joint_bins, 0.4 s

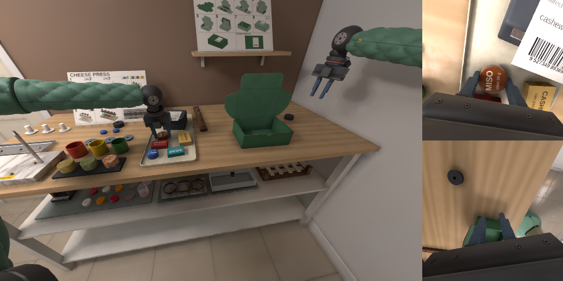R joints 116 43 -106 77 -66 94 -104, 892 -331 1043, -3 12 -99, -69 -72 -6, 29. L joints 124 65 -123 119 93 -79 71, 681 376 860, 13 5 -99, 34 -94 0, 55. Torso joints 461. Base. Camera 148 19 1238, 81 17 -57, 20 -98 0

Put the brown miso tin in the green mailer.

128 128 128 128 128 128 128 67 129 128 130 128 130 126 127 120 128 128 128 128
